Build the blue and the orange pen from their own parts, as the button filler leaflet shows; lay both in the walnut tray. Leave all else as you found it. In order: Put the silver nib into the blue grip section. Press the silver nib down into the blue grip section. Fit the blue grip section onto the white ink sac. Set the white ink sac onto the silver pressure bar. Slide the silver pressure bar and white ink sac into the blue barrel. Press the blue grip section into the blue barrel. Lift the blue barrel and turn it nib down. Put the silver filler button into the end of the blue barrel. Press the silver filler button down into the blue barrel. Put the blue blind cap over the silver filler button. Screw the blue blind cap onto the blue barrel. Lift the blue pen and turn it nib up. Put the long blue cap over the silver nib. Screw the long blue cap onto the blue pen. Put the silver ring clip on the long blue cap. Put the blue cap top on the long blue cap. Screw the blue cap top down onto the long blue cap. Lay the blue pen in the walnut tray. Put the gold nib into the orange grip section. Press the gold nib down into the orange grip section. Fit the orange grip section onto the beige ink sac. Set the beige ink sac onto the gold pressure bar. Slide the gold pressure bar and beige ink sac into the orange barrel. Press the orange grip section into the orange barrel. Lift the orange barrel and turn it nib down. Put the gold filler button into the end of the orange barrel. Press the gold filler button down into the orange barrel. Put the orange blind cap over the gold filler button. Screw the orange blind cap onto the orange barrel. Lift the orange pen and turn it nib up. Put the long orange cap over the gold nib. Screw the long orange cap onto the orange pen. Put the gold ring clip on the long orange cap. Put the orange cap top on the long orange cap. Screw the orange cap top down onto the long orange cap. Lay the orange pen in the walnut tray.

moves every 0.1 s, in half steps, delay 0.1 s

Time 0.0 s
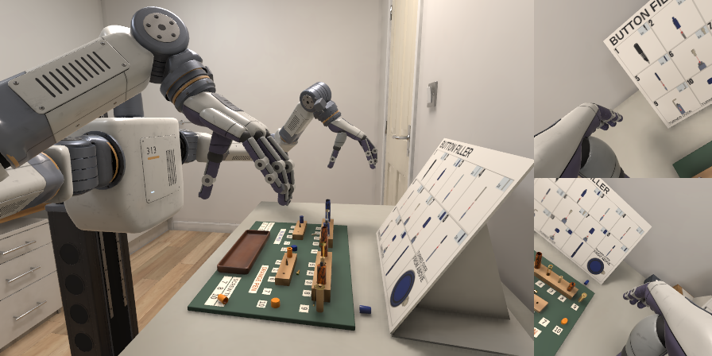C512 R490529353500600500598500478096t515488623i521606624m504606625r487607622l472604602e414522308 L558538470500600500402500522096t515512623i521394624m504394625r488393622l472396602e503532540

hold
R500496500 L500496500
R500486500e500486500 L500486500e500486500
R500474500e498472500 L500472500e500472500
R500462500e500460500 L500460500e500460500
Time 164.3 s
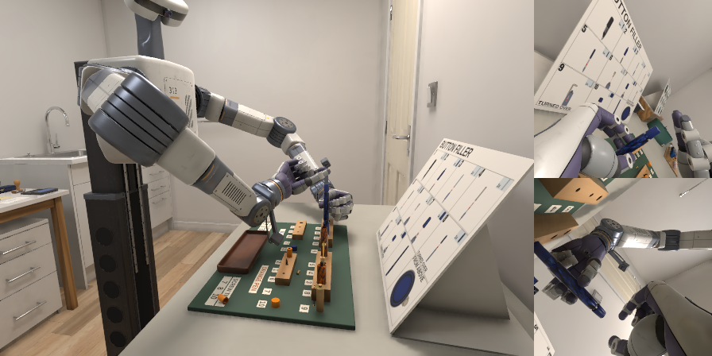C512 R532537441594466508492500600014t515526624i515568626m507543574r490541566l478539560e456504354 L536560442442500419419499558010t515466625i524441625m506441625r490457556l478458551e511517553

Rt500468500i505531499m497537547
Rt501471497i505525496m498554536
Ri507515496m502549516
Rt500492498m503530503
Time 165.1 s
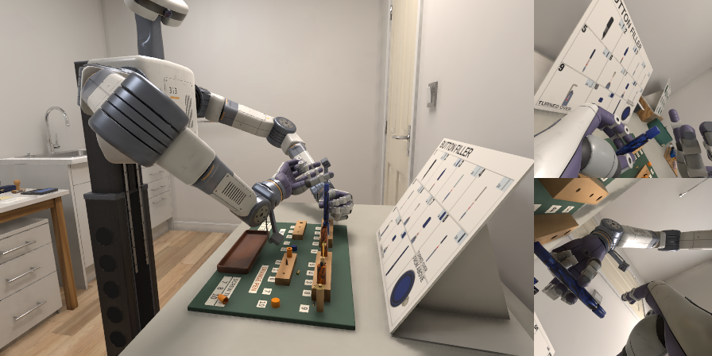C512 R532537441594466508492500600096t515488623i523602626m506606626r490541566l478539560e456504354 L536560442442500419419499558010t515466625i524441625m506441625r490457556l478458551e511517553

R501494504510528518500t500514501i500491500m500489500 Lt502478491
R501488508516544529500t500510499i500492499m500489499e510528516 Li498512496m500510496
R501486510521554539500t500508499i500490499m500488499e528528530 Lr500500499l500500499
R503488510524556546500t500511500i500490500m500488500e546520543
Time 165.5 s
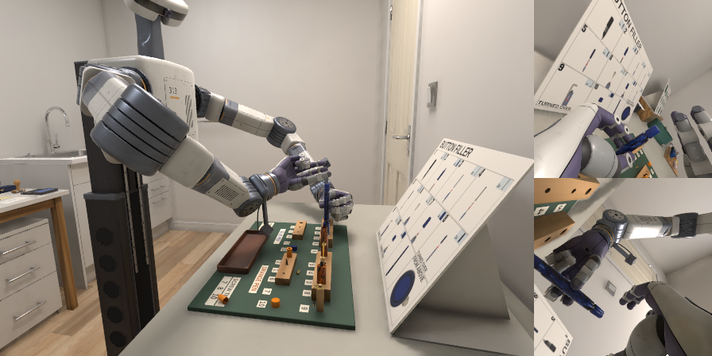C512 R533536441597478487512493599073t515504625i524591626m506592625r490541566l478539560e457508355 L536560442442500419419499558009t515464624i524441625m506441625r490457557l478458552e511517553

R505490509527554552500t500512500i500488500m500488500e555512550
R507490507528550559500t500511500i500488500m500488500e555502550
R507490505531542563500t500509500i500488500m500488500e548492545
R510490501535534564500t500509500i500488500m500488500e536482531
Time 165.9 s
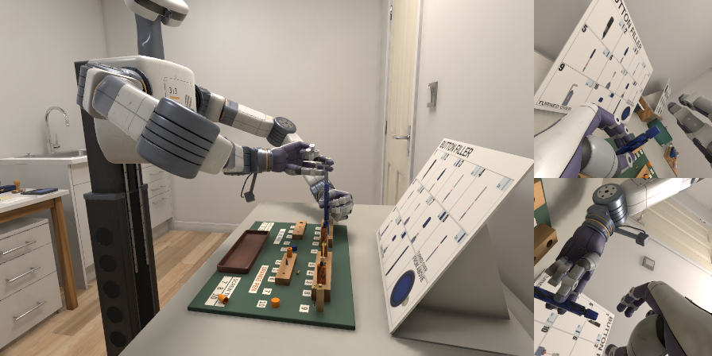C512 R534535441582525448556489582041t515518624i524574625m506574625r490541566l478539560e469510367 L536560442442500419419499558009t515464624i524441625m507441625r490457556l478458551e511517553

R510492499539528566500t500509500i500495500m500495500e526474518
R510496497543520565500t500509500i500495500m500495500e512472504
R508496497547512565500t500504500e497478490
R509498493551504564500t500500499i500499500m500499500e485486480
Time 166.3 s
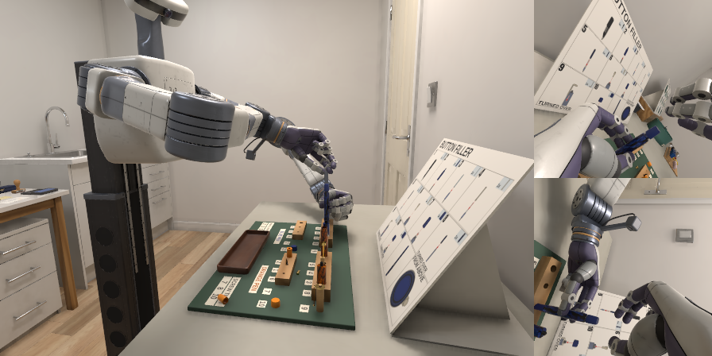C512 R535536441549572450573498568022t515528625i524565626m506565625r490541566l478539560e472505368 L536560442442500419419499558009t515464624i524441625m507441625r490457556l478458551e511517553

R507502493554496560500t500506498i499496499m500496499l501500499
R507504491554492556500t499500500i500499500m501500500l501500500
R507508493550490546500t500506499i500496499m500497499l500500499
R505516495540490534500t501512497i499494498m500495498r500500497l500500498
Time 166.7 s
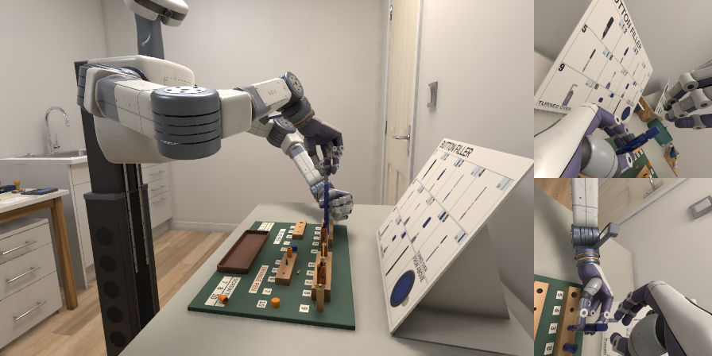C512 R535537441517596479571503570016t515531623i523562625m506562625r490541566l479539559e469504364 L536560442442500419419499558009t515464624i524441625m507441625r490457556l478458551e511517553

R503520496525494522500t500499500i500501500m500501500r500499501l500501500
R500516498513498510500m500503501l500500501
R500510500t499492502r500500502
hold
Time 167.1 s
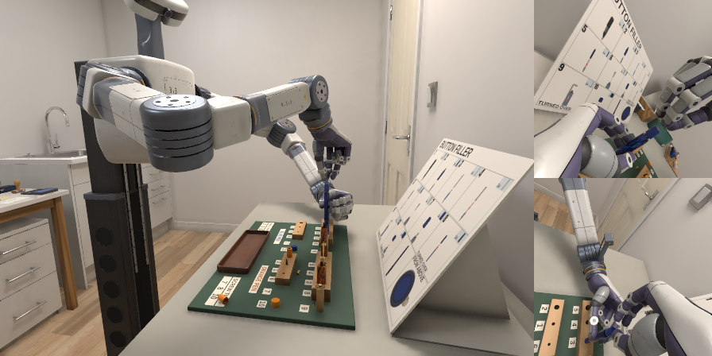C512 R535540441500600500568500573014t515533623i523561625m507562624r490540566l478539559e466508363 L536560442442500419419499558009t515464624i524441625m507441625r490457556l478458551e511517553

Rt500499501
hold
hold
R498512500
R498522500500498500500
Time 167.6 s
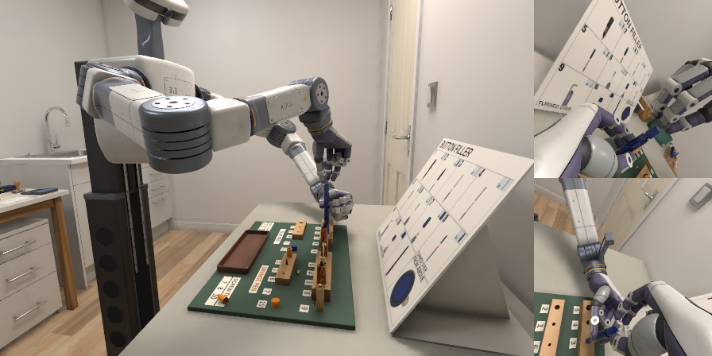C512 R535541441500600500568500573018t515530625i524563625m506564625r490540566l478539560e465509363 L536560442442500419419499558009t515464624i524441625m507441625r490457556l478458551e511517553

R498524500500488500500
R500516500500476500500
R500512500500468500500
R500510500500464500500
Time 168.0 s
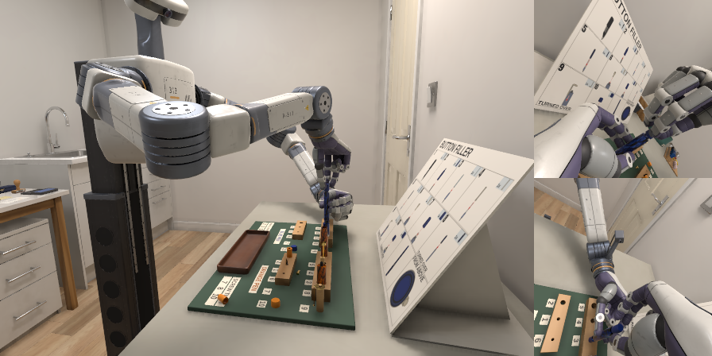C512 R535545441500600500559500581018t515530625i524563625m506564625r490540566l478539560e465510363 L536560442442500419419499558009t515464624i524441625m507441625r490457556l478458551e511517553

R500510500500462500500
R500508500502456500500
R500506498500434500500
R500502500500410500500
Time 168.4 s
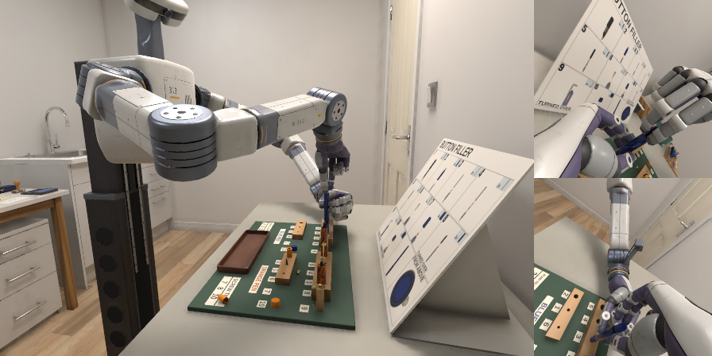C512 R535547441500600501531500595018t515530625i524563625m506564625r490540566l478539560e467512365 L536560442442500419419499558009t515464624i524441625m507441625r490457556l478458551e511517553

R502500502500398500500
R502500502500396500500
R500498500500396500500e561470580
R500500500500394500500
